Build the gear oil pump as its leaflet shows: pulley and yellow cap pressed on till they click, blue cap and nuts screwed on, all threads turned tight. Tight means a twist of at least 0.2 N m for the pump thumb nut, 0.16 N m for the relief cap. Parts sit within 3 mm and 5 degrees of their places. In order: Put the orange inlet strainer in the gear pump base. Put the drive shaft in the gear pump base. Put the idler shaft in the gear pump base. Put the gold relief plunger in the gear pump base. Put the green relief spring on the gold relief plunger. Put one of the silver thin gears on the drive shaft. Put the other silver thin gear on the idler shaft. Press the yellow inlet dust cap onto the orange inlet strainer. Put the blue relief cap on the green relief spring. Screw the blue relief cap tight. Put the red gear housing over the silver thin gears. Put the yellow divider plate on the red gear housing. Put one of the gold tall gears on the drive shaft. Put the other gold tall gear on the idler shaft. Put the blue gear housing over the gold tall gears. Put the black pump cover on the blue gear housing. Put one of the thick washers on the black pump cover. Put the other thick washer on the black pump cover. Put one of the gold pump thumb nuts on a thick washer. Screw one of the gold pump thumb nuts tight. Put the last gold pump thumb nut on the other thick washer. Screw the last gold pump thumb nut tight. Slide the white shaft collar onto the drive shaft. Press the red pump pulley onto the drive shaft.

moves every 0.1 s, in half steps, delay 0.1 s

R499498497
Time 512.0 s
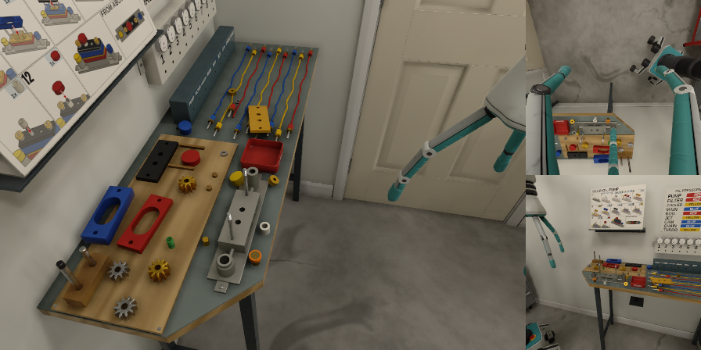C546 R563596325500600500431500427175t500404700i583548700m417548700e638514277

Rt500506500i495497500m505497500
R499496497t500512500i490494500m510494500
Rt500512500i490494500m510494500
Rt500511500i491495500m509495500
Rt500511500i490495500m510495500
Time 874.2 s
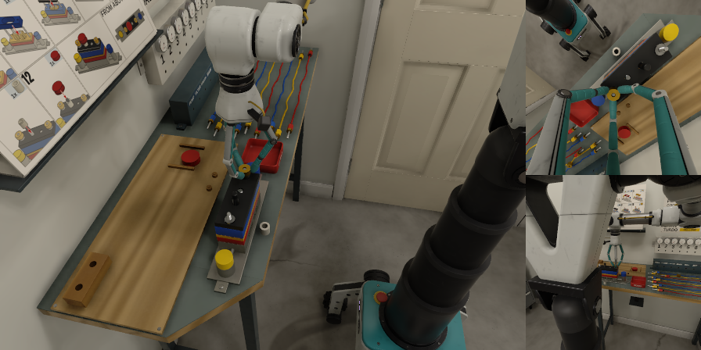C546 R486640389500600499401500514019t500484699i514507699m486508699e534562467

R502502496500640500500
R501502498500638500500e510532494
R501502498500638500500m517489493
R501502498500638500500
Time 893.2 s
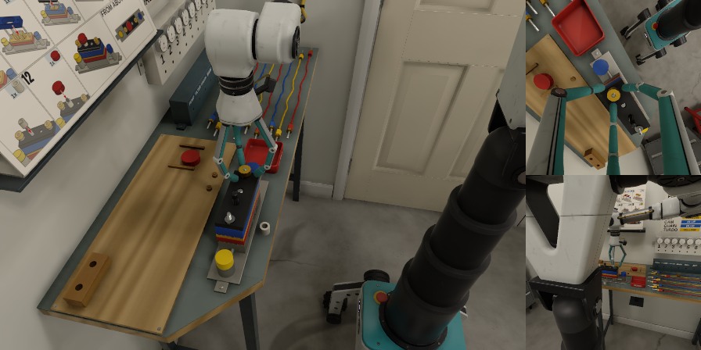C546 R486641388500600500545500411039t500474700i522513699m478513700e530550467

R501496498500354500500
R501498498500354500500e496472500
R502498496500354500500
R502498496502354501500
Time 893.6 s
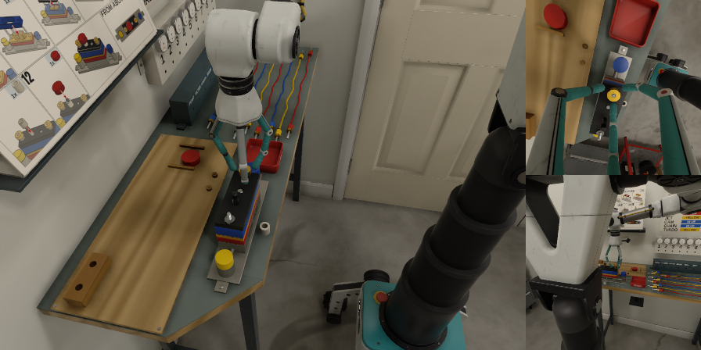C546 R486641389500600500594500466039t500474700i522513699m478513700e530548467

R502498496500354500500
R503498499500354500500
R503498499500354500500e499480502
R502496496500362500500
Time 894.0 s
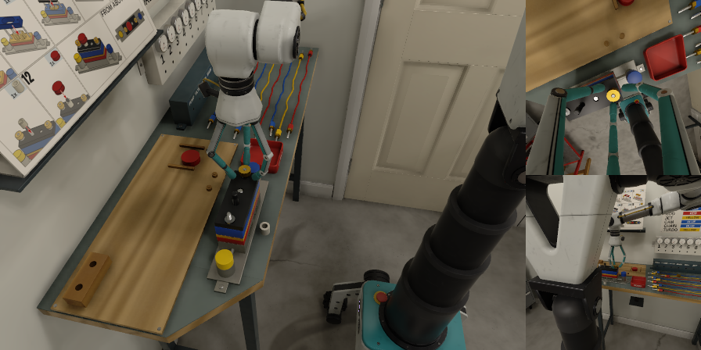C546 R486641389500600500581500558039t500474700i522513699m478513700e529543466

R502496496500402500500
R502498496500448500500
hold
hold
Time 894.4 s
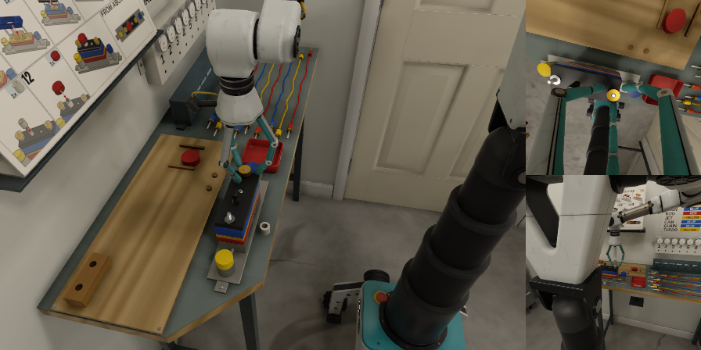C546 R486641388500600500549500587039t500474700i522513699m478513700e528541466

hold
R502498496500504500500t500504500i498499501m503499500
R501498498500510500500t500509500i493496501m508496500
R501498498500526500500t500512500i490494500m510494500
R501498498500542500500t500504499i495497499m504497499
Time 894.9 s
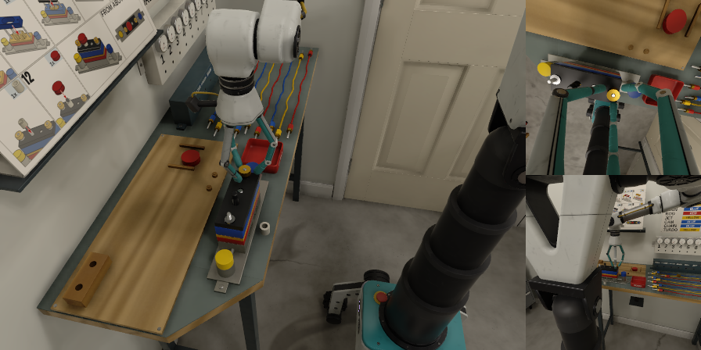C546 R486640389500600500552500586028t500480700i518510700m482511700e528542466

R502498496500568500500t500508497i491495496m509495496
R502498496500592500500t500513494i485492493m515490493e503506504
R504498497502612501500t500515495i482492493m518488493
R504498497502626501500t500511497i485494495m514490495
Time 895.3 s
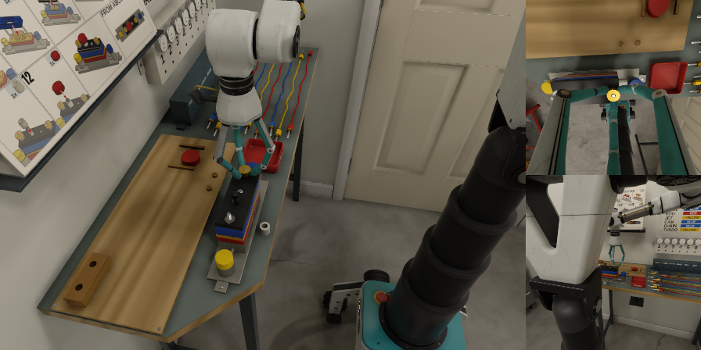C546 R486641388500600500582500557019t500485698i515507698m486510699e529543466

R504498497500632500500t500508498i488497496m511491496
R504498497500636500500
R502498496500636500500m510491496
R502498496500638500500t500510497i486496496m512490495e505520503
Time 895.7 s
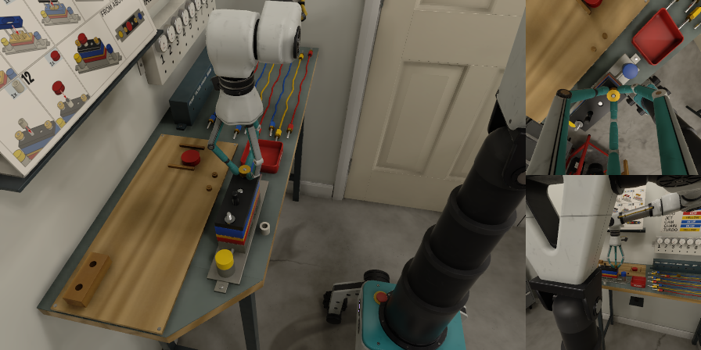C546 R486641389500600500599500484019t500484699i514507698m486509699e529547467

R502498496500638500500
R502498496500636500500t500511496i485496495m513490494
R502498496500636500500t500512496i484496494m515489494e505518503
R500498496500636500500
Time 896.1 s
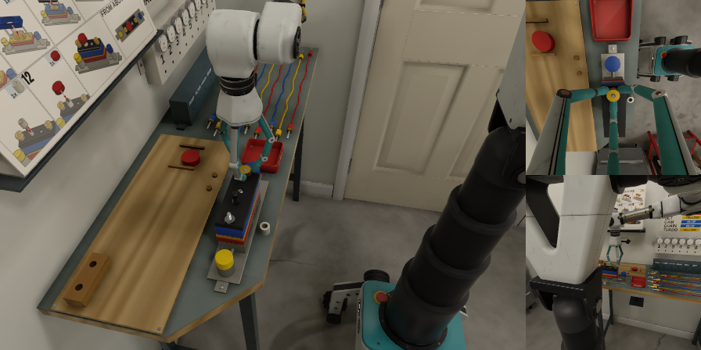C546 R486641389500600500556500417019t500484699i514507699m486509699e530551467

R500498496500636500500t500513496i482495494m516488493
R500498496500636500500
R499498497500638500500
R499498497500638500500e509522505
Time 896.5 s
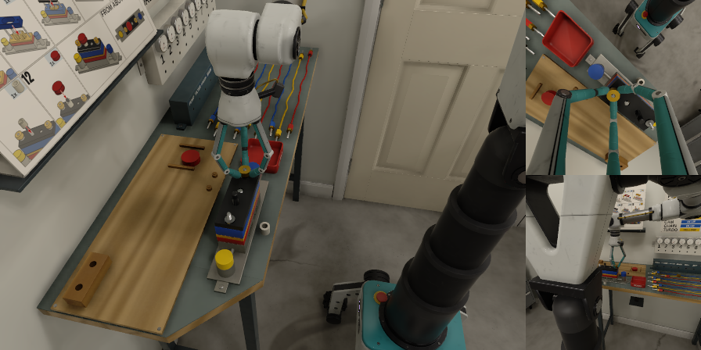C546 R487641388500600500480500402019t500484699i514507698m486509699e531555467

R499498497500638500500
R501498498500636500500
R501498498500636500500
R501498498500636500500e510524503
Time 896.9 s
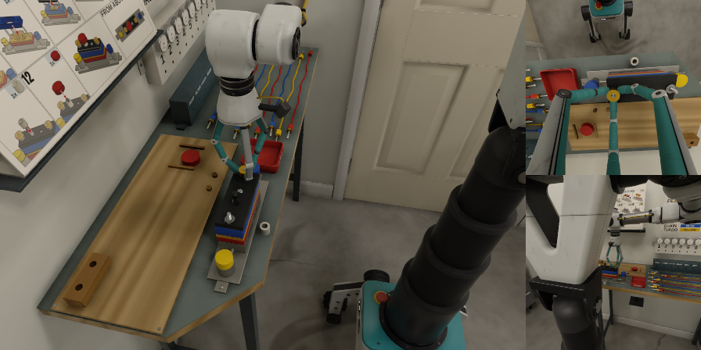C546 R487641388500600500415500447019t500485698i514507698m486509699e533559467

R501498498500636500500
R501498498500636500500
R501498498500638500500
R501498498500638500500
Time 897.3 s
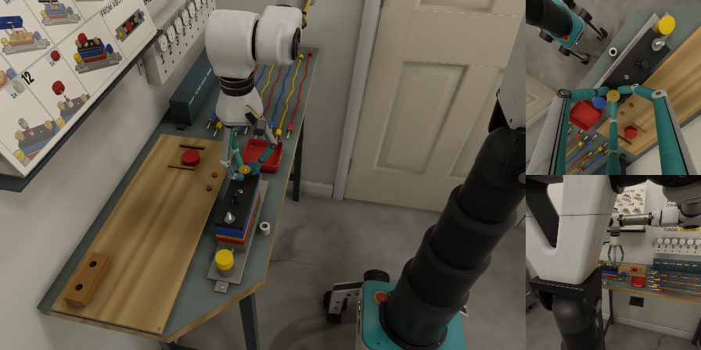C546 R486641388500600499403500525019t500485698i514507699m486509699e534564467

R501498498500636500500t500512496i481496494m517487493e509528496
R503498499500636500500
R503498499500636500500
R503498499500630500500
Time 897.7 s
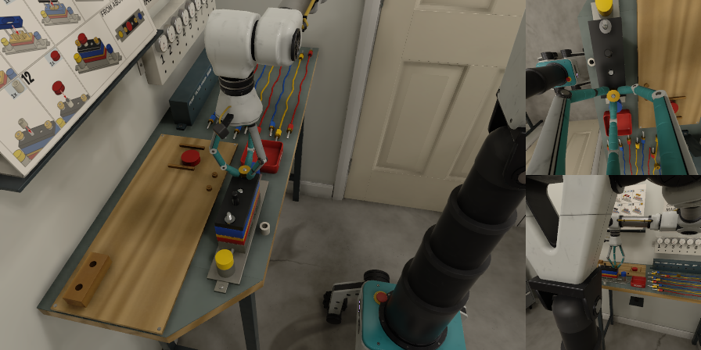C546 R486641388500600499451501587019t500485698i513508699m485508699e536570466

R503498499500592500500
hold
R504498497503516499500
hold
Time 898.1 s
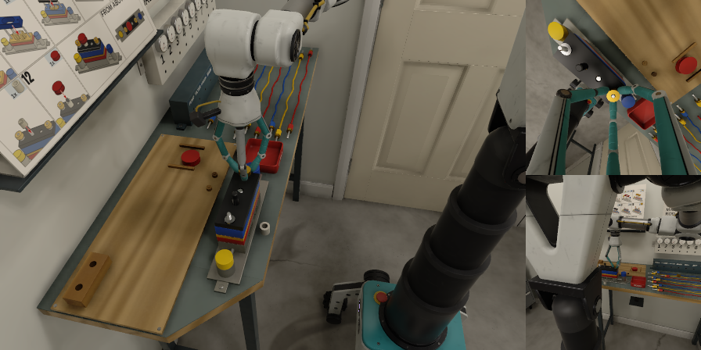C546 R486641388499600499499501600019t500484698i513508699m485508699e537573465

Ri483495493m518489492
hold
Rt500509497i487496495m514492494
R503498499500496500500t500503499i495499499m505497499
R503498499500490500500t500499500i500500501m499500500e499490506
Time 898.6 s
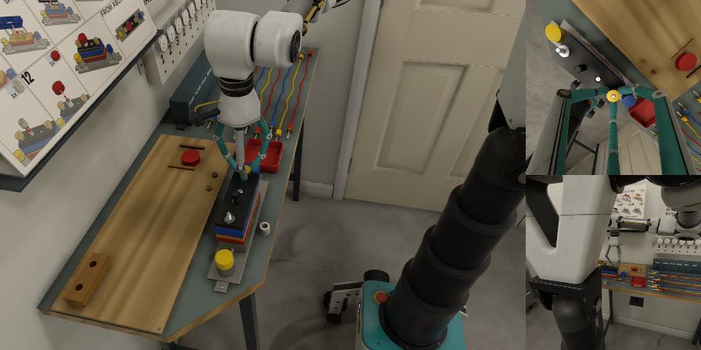C546 R486641388500600500500500600020t500484699i514508698m485509699e537573465

R503498499500478500500t500499500i501501500m499500500
R504498497500460500500t500499500i501501500m498501500
R504498497500424500500t500498500i502502500m498501500
R504498497500390500500t500495500i505503500m495503500
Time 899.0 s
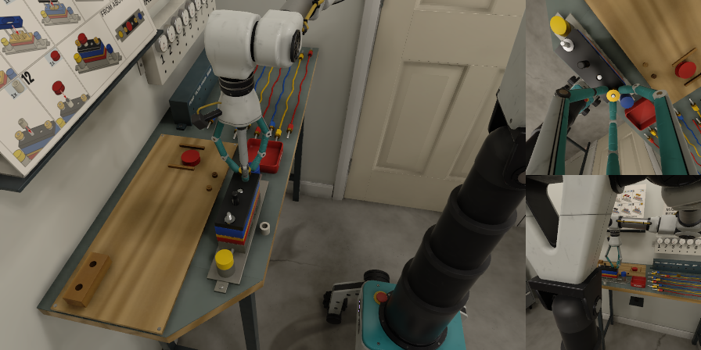C546 R486641388500600500479500598025t500481699i516510699m483509699e536571465

R501496498500366500500t500493500i507504500m495503500e492464511
R501498498500356500500i505503500m496503500
R499496497500354500500
R502498496500354500500e491462509
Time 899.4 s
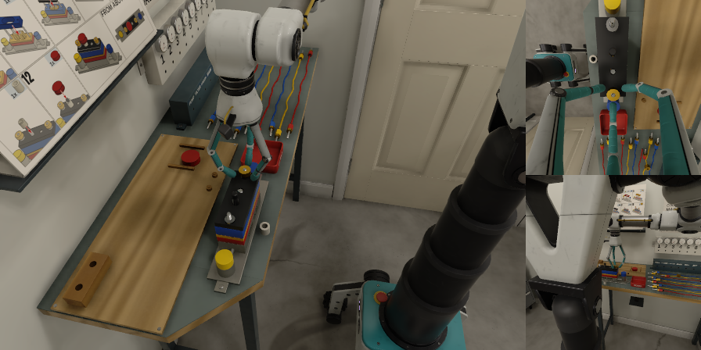C546 R486641389500600500414500552038t500475699i522513699m478513699e534565467

R502498496500354500500
R501498498500354500500
R502498496501354498500t500500501
R502498496500354500500
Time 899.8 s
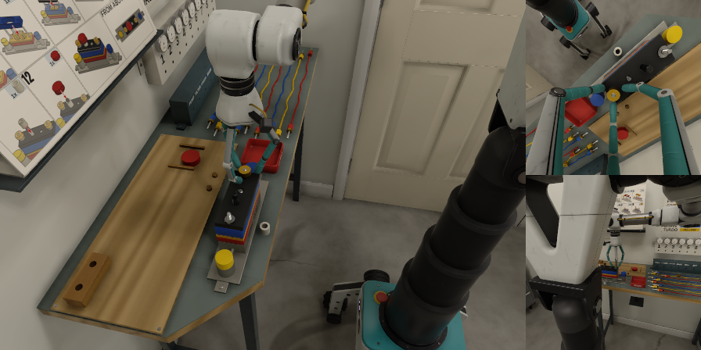C546 R486641389500600500405500469038t500474699i522513699m478513699e533560467

R502498496500354500500e492468502
R501498498500354500500
R501498498500354500500
R502498496500354500500
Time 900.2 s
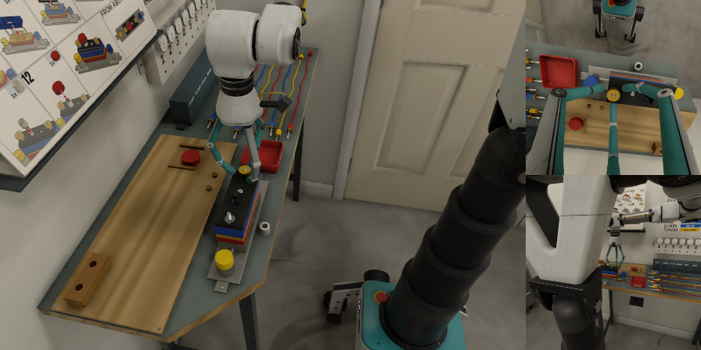C546 R486641388500600500462500407038t500474700i522513699m478513699e531555467

R502498496500354500500
R502496496500354500500e494472499
R502498496500354500500
R501498498502356501500
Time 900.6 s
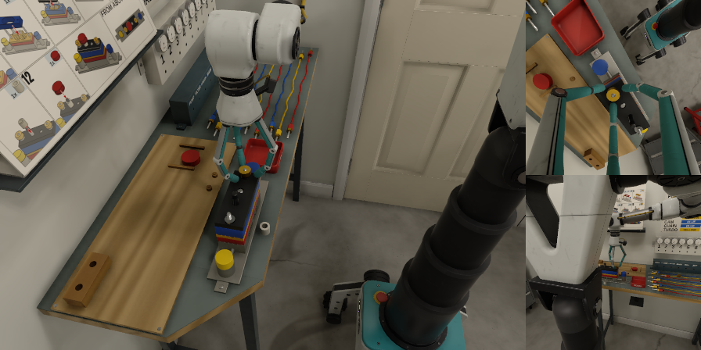C546 R486641388500600500546500411038t500474700i522513699m478513699e530550467

R501498498502356501500
R503498499500354500500e496474500
R501496498500354500500
R504498497500354500500
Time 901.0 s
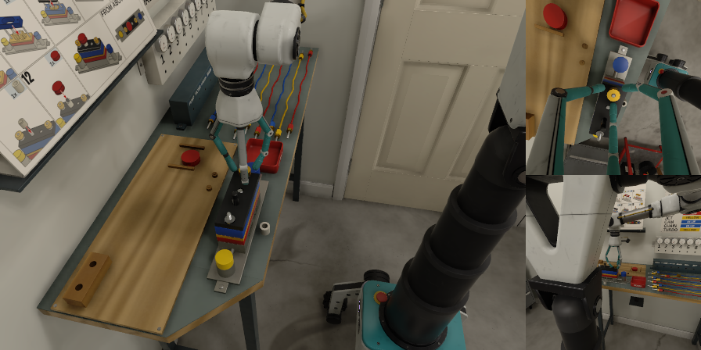C546 R486641389500600500597500477038t500474700i522513699m478513699e529546466

R502498496500354500500
R502498496500354500500e496480498
R501498498500354500500
R501498498500362500500
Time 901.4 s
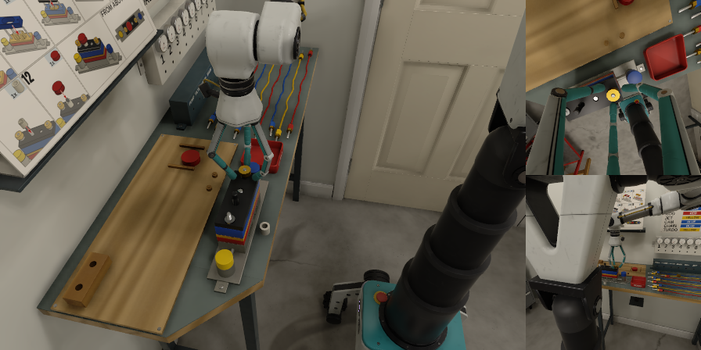C546 R486641388500600500581500558038t500474700i522513699m478513699e528543466

R503498499500402500500
R502498496500448500500
hold
hold
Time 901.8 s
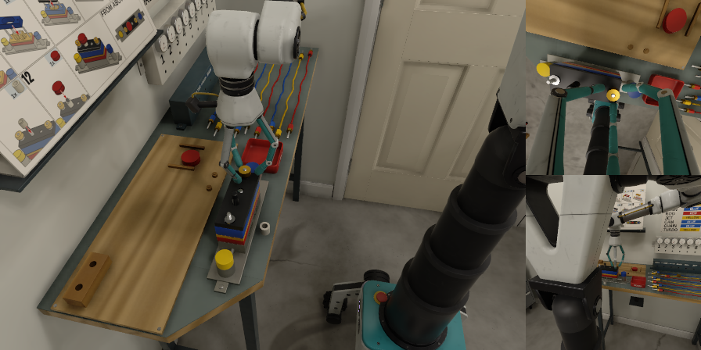C546 R486641388500600500549500587038t500474700i522513699m478513699e528542465

hold
R501498498500504500500t500504500i499499501m502499501
R501498498500510500500t500509500i494496501m507496501
R501498498500524500500t500512499i490494500m510494500
R502498496500542500500t500506500i495497500m505497500e503502504
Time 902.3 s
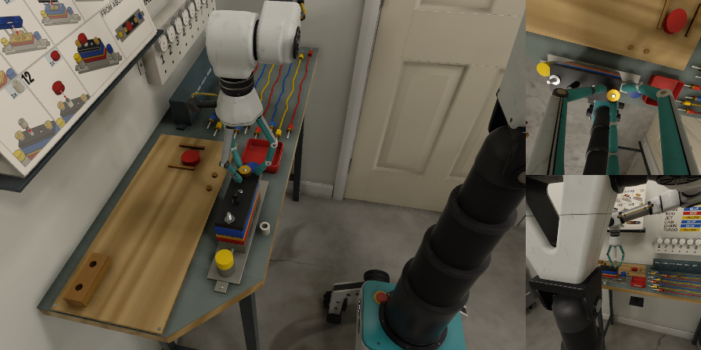C546 R486641388500600500552500586029t500481700i519511700m481511700e528542466

R504498497500568500500t500501500i495497500m505497500
R503498499502592501500t500508497i491495496m509494496
R503498499502612501500t500514495i483491493m516490493
R502498496502624501500t500517493i479491491m519488491e504516505
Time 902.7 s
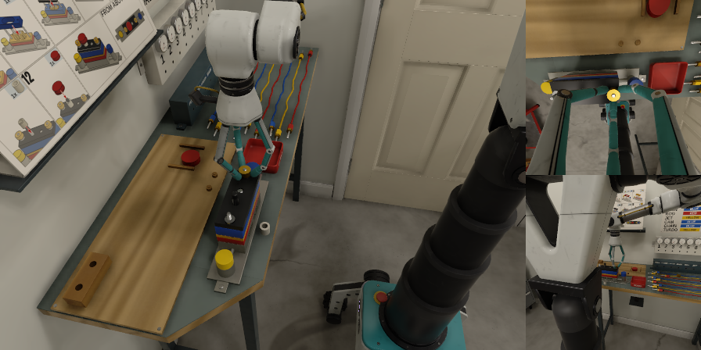C546 R486641388500600500577500564021t500483700i515507700m486509700e528543466

R502498496500632500500t500516494i480492492
R504498497500634500500i480493493
R504496497500634500500m518487492e506518506
R504496497500634500500t500517495i477492491m520485491
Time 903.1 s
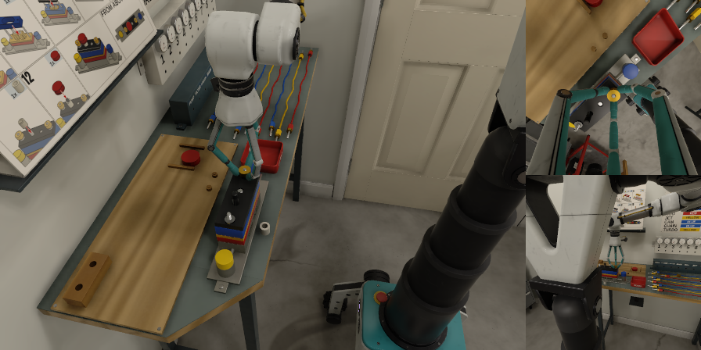C546 R486641389500600500600500494019t500485699i515506699m486509699e529546466

R502496496502636501500t500519493i474490489m523483489
R502498496502636501500t500517494i477492491m521485490
R502498496500636500500t500519493i474491490m523484489e505520503
R502498496500634500500t500514495i480494493m519487492
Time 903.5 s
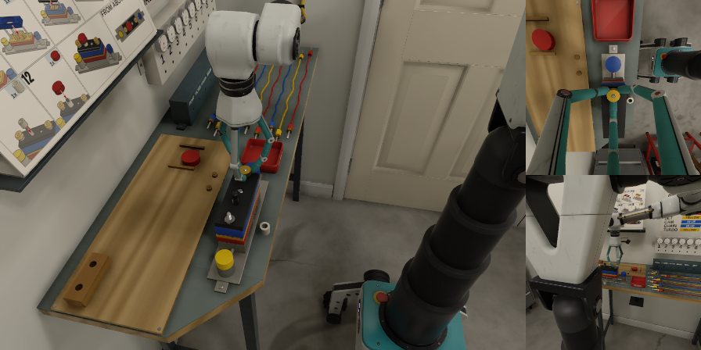C546 R486641389500600501558500418018t500485699i514507699m486508699e530551467

R502496496500634500500t500516495i479493492m520486491
R502496496500634500500t500518494i476491491m523484490
R500498496500636500500t500514496i480493493m519486492
R501498498500636500500t500516495i479493492m520486491e508524502
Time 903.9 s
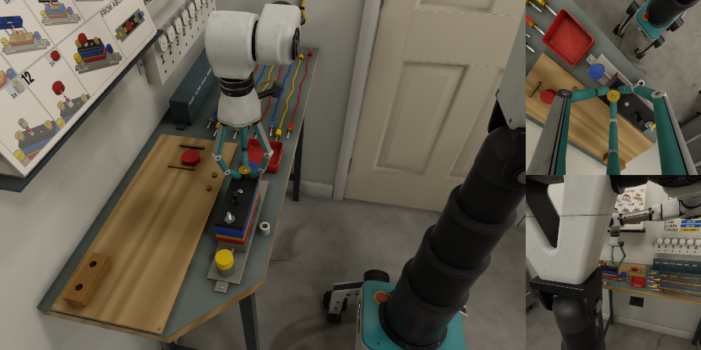C546 R487641389501600500482500402018t500485699i514507699m486508699e531555467

R499498497502636501500t500514496i480494493m519486492
R499498497502630501500t500515495
R501498498500612500500e506518501
R501498498500592500500t500517494i477492491m522485490
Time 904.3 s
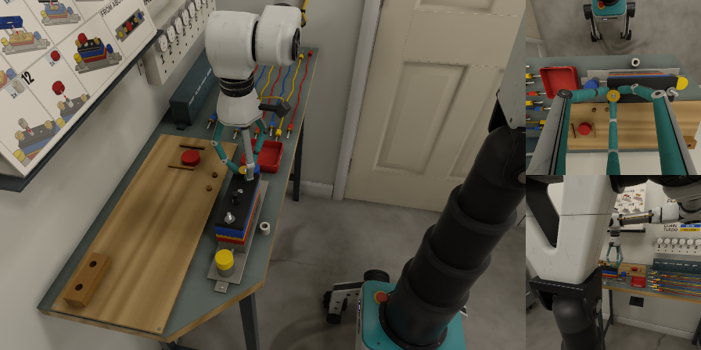C546 R487641388500600500418500443019t500485699i513508699m485508699e532559467

R500496500500578500500t500515495i480494493m519487492
R501498498500572500500t500517494i478492491m522485490
R500498500500570500500t500519493i475491489m525484488
R500498500500570500500t500521492i472489488m527482487
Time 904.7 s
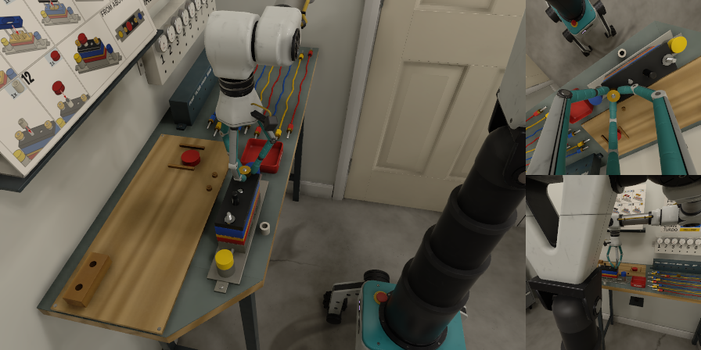C546 R487641388501600500401500487019t500485699i513508699m485508699e533561467

R500496500500570500500t500518494i476492491m523484489
R501496498500570500500t500520493i473490489m526483488
R501496498500568500500t500521492i472490488m527482487e505510503
R503496499502568501500
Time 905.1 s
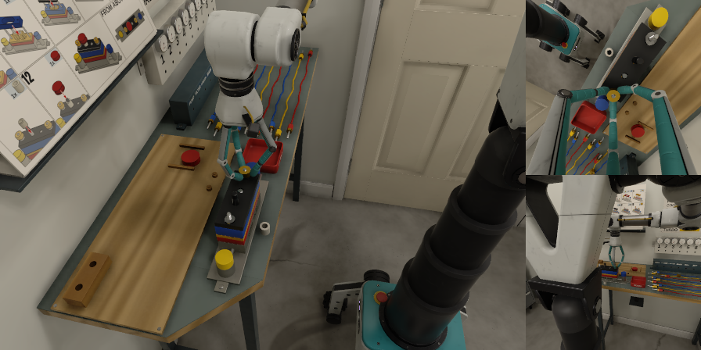C546 R486641388500600499403501523018t500485699i513508699m485508699e534564467

R502496501502568501500
R503496499500570500500
R502496501500570500500
R502496501500568500500
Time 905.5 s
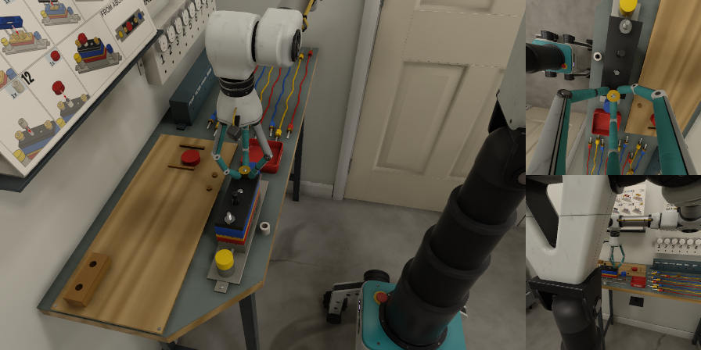C546 R486641388500600499423500563018t500485698i514507699m486509699e535567467

R503496499500554500500t500520493i470492488m525480487
R501496498500540500500e502504501
R501496498500528500500i469494488m524478487
R501498498500490500500
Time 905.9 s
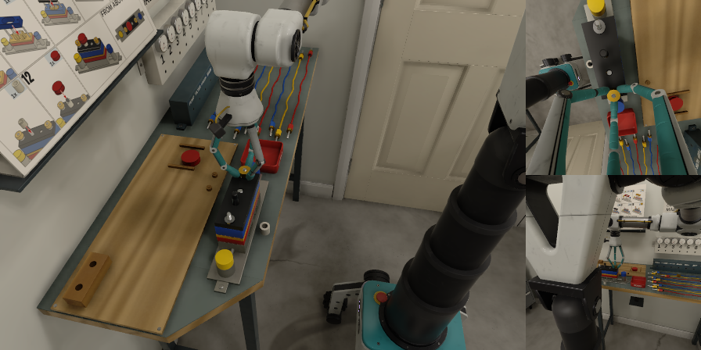C546 R486641388500600499446501584018t500485699i515506699m487510699e536568466

Ri468495488
hold
R503498499
hold
